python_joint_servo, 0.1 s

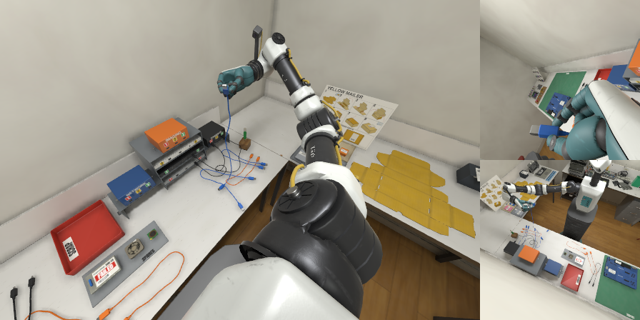R joints 38 69 73 149 -106 36, 370 -396 537, -53 85 -4, 84 52 -17, 3, tips 15 34 125, 17 59 126, 7 45 63, -10 43 56, -22 42 51. Torso joints 448. Base. Head -50 48. Camera 42 -67 748, 43 -51 -75, -77 -64 0
arm.servo_j([0.665, 1.204, 1.271, 2.592, -1.852, 0.622])
arm.gripper.move(0.003)
arm.move_thumb(0.015, 0.034, 0.125)
arm.move_index(0.017, 0.059, 0.126)
arm.move_middle(0.007, 0.045, 0.063)
arm.move_ring(-0.010, 0.043, 0.056)
arm.move_little(-0.022, 0.042, 0.051)
torso.move(0.448)
base.move(0.000, 0.000, 0.000)
head.move(-0.871, 0.838)

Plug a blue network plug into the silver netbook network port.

arm.servo_j([0.733, 1.208, 1.296, 2.625, -1.828, 0.736])
arm.gripper.move(0.000)
arm.move_thumb(0.016, 0.049, 0.120)
arm.move_index(0.018, 0.043, 0.120)
arm.move_ring(-0.010, 0.042, 0.056)
head.move(-0.868, 0.839)
